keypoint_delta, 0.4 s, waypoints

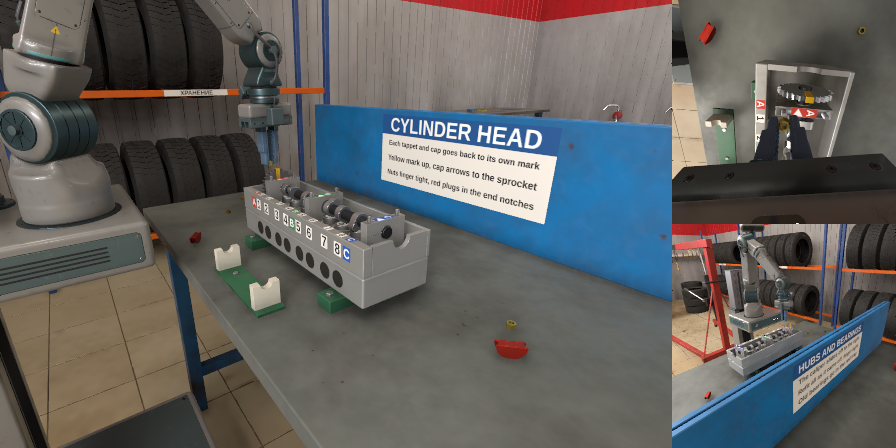R -154 156 867, 1 100 1, 70 -1 71, 12. Base. Camera 1156, 0 34 94, 100 1 0

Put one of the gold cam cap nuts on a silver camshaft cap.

R500503500509501507492501490 B500500500
